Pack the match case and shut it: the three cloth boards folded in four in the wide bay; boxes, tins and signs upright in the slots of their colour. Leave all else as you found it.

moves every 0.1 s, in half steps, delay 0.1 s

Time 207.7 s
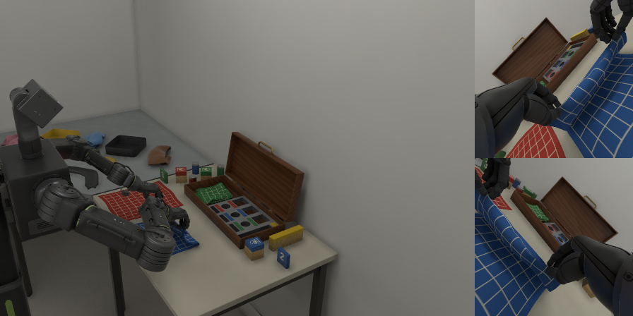C525 R446740611516597519562475575000t513536603i517548605m504548605r489543602l477545592e442693511 L417740650523597507407524473000t514464602i518452605m504453605r489458603l477456592e326694689

R477528485494496506500 L477528485497504508500
R478528486493496507500 L480530487497504508500
R480528487491498506500 L480530487498504511500
R480530487492496504500 L480530487
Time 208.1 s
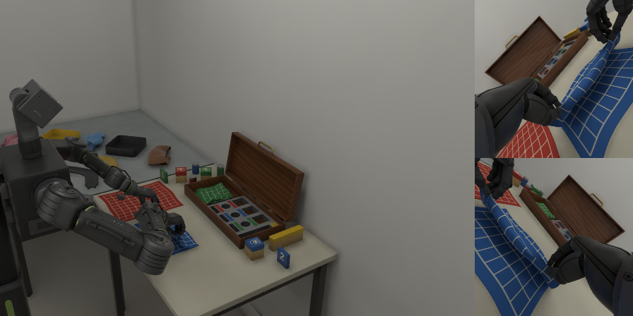C525 R442745608513598516560479577000t513536603i517548605m504548605r489543602l477545592e442695510 L413745648520598505405521475000t514464602i518452605m504453605r489458603l477456592e324696689

R480530487492496504500 L478528486499502509500
R480528487494498506500 L480528487497502508500
R483524489494498506500 L483524489497502508500e503500499
R486522493494500506500 L488522492497502508500
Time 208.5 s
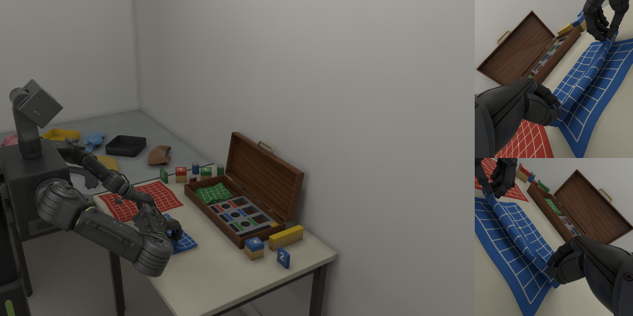C525 R439750606509599512559485579000t513536603i517548605m504548605r489543602l477545592e441696510 L410750646515599504404516477000t514464602i518452605m504453605r489458603l477456592e324698688

R489520495495500504500 L490520493498502506500
R491520496495500504500 L492520494498500506500
R492520494495500504500 L492520494498500506500
R493518496 L493518496498500506500
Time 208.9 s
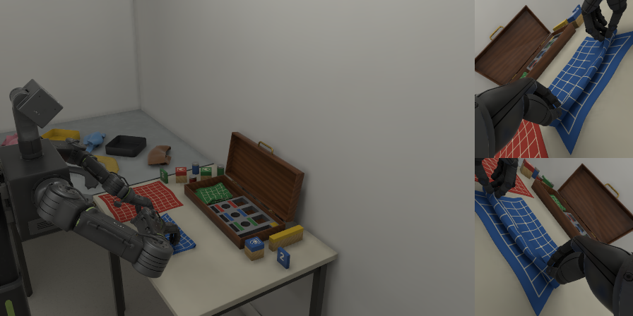C525 R437754605507599509560489579000t513536603i517548605m504548605r489543602l477545592e440698510 L408753644511599502403512477000t514464602i518452605m504453605r489458603l477456592e324698688

R495512497496500502500 L496512495499500504500
R497506498
L497502498
hold
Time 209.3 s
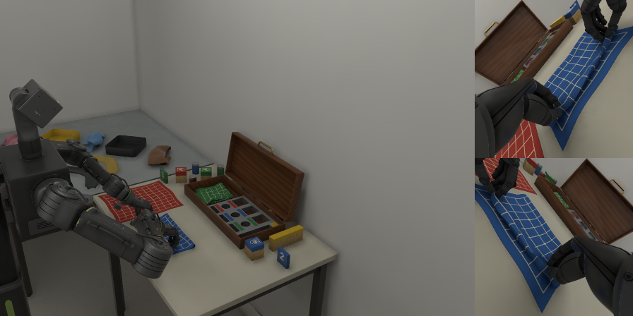C525 R436756604505600507560492580000t513536603i517548605m504548605r489543602l477545592e440699511 L407756644508600502403509477000t514464602i518452605m504453605r489458603l477456592e325699687

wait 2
Rt501510496i500493498 Lt500490496i499510497m500504498
R500500500t501509497m500496498 L500500500t499496499i499506498m500502499r500498500l499498500
Rt500507497i500494498m500497498 Lt499505501i499500499m500498500r500493500l499493500
R500502500t500502499i500497499m500499499r500503500l500503500 L500502500t499507502i499498500m500497501r500493500l500493500
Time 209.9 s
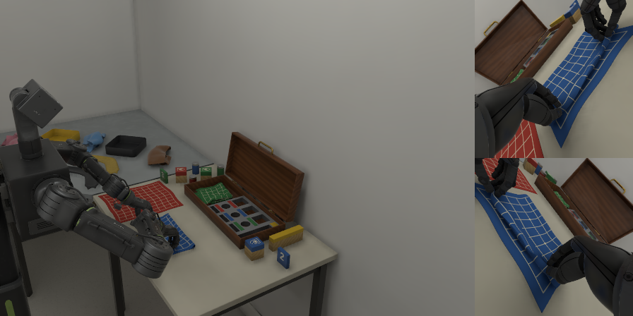C525 R436756604505600507560492580000t514536603i518548605m504548605r489543602l477545592e440699511 L407756644508600502403509477000t514465603i518452605m503452605r489455602l477454592e325699687

Rt499495501i500501500m500502500r500506500l499506500 Lt499508502m500497500r500494500l500494500
Rt499493501i500502500m500502500r500507500l499507500 L500500500t499505501
Rt499490502i500505501m500505501r500507500l500507500 Lt500504500i500497500m500497500r500496500l500496500
R500500500t499493501 L500500500
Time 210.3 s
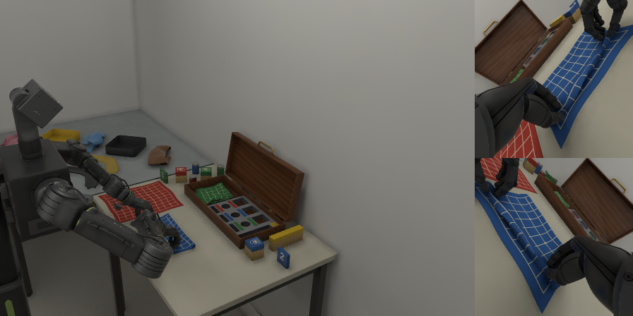C525 R436757604505600507560492580006t513531604i518549605m504549605r489549602l476551592e440699511 L407756644508600502403509477010t513472605i517450606m503449605r489450602l477448592e325699687

Rt500497501
Rm500501500 Lt500501500
Rt500498500i500502500m500502500r500503500l500503500 Lt500503500i500497500m500498500r500498500l500498500
L500500500l500498500
R500500500 Lt500502500
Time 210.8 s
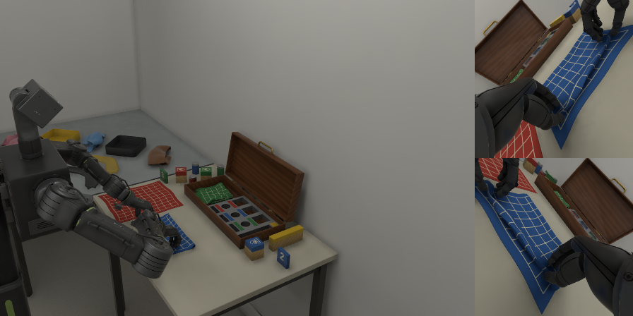C525 R436757605505600507560492580016t513525605i518554606m504554606r489554602l477556592e440699511 L408757644508600502403509477016t513475604i517447605m503446605r489446602l477444592e325699687

hold
Rt500497500i500503500m500503500r500502500l500502500 Lt500502500i500498500m500497500r500497500l500497500
R498500499r500502500 L498500499i500498500
R498500499 Lt500502500
